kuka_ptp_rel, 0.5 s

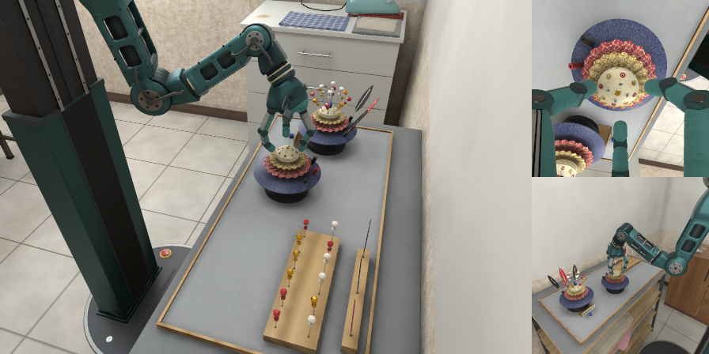R joints -19 6 117 -21 -87 -153, 446 82 153, 1 -1 -100, -97 24 -2, 63, tips 0 -40 152, 35 20 152, -34 20 152. Torso joints 792. Base. Camera 638 -674 675, -24 74 -63, 95 30 -1

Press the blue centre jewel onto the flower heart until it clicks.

PTP_REL {A1 -21.44, A2 -0.67, A3 -2.56, A4 -19.00, A5 -12.09, A6 31.82}
GRIP(27.1)
SET_thumb({thumb_x 0.0, thumb_y 19.7, thumb_z 0.1})
SET_index({index_x -17.7, index_y -10.1, index_z 0.1})
SET_middle({middle_x 16.9, middle_y -9.7, middle_z 0.2})
